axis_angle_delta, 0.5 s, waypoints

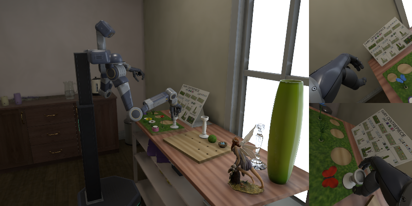R 513 -186 103, 2 1 -100, 70 71 2, 62, tips 15 8 124, 24 85 125, 6 86 125, -10 42 58, -22 41 53. L 402 300 334, 34 -4 -94, -93 11 -34, 28, tips 15 -26 124, 23 -68 125, 6 -69 125, -10 -41 66, -21 -39 59. Base. Camera -204 -1652 638, 34 90 -25, 93 -36 -2

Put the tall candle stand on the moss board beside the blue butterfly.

right position: 0.1 -0.1 1.7; gripper: 6.5; thumb: 0.0 -0.1 0.0; index: 0.0 0.1 0.0; middle: 0.0 0.1 0.0; ring: 0.0 -0.1 0.5; little: 0.1 -0.1 0.5
left position: 0.0 0.0 0.0; gripper: 2.8; thumb: 0.0 0.1 0.0; index: 0.0 0.0 0.0; middle: 0.0 0.0 0.0; ring: 0.0 0.0 0.0; little: 0.1 0.0 -0.1
base: 0.0 0.0 0.0
